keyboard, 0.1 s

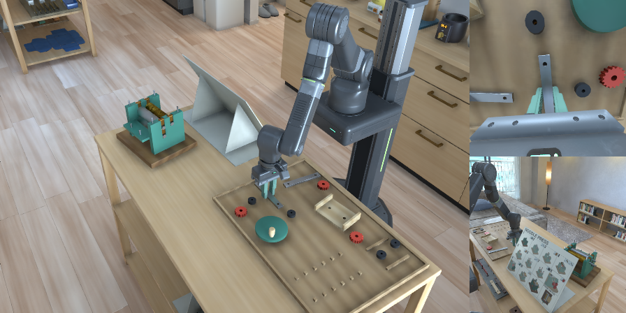R 113 1053 1115, 0 100 0, -85 0 -53, 19. Base. Camera 1073, 0 63 78, 100 0 0

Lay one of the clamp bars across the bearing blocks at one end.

> a3 r11 x11
